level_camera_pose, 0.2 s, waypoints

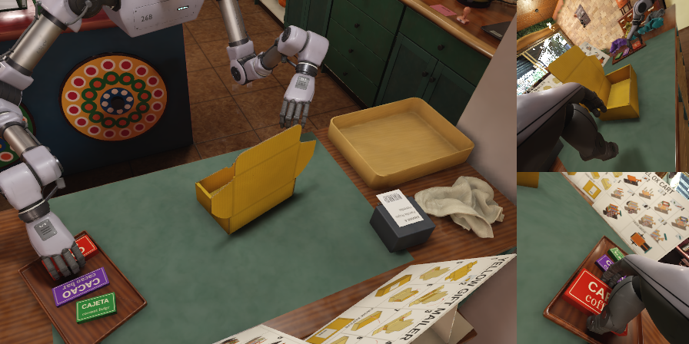R -420 867 522, 0 100 0, 71 0 -71, 56, tips 15 9 125, 23 80 126, 5 79 126, -14 79 122, -36 83 109. L 130 737 936, -6 99 -16, 34 17 92, 57, tips 15 -11 125, 24 -82 125, 5 -83 125, -14 -83 122, -36 -83 109. Base. Camera 888, 4 72 69, 100 -5 0
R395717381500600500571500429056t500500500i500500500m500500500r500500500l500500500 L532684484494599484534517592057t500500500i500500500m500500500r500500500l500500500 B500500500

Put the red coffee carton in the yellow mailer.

R405705384500600500579500438039t501524497i499489499m500493499r500498500l501493500 L532684484495599484534517592057l500500499
